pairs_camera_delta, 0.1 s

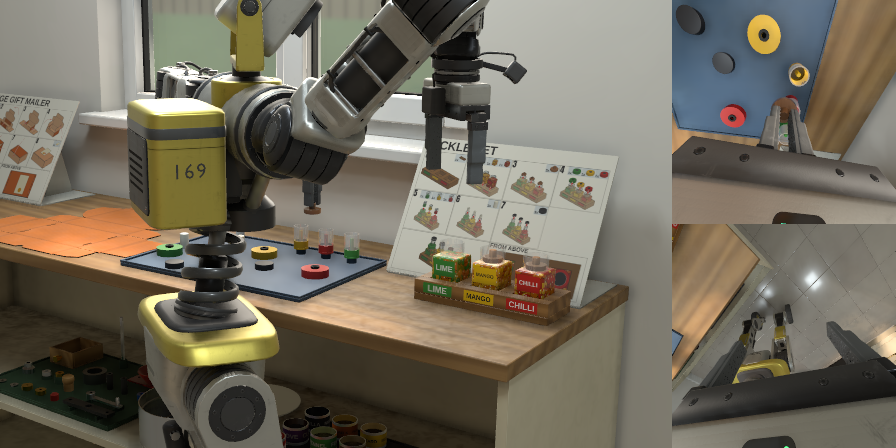R 164 -79 1441, -1 97 23, 37 21 -90, 110. L -50 -51 2176, -1 97 23, 61 -18 78, 13. Base. Camera 1427, 1 -97 -23

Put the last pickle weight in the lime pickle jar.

R: position x=+0 y=+0 z=+0 | L: position x=+47 y=+3 z=-44 rotation rx=-0.3 ry=+0.0 rz=-0.2 grip=-4 | base forward=+0 left=+0 turn_left=+0.0
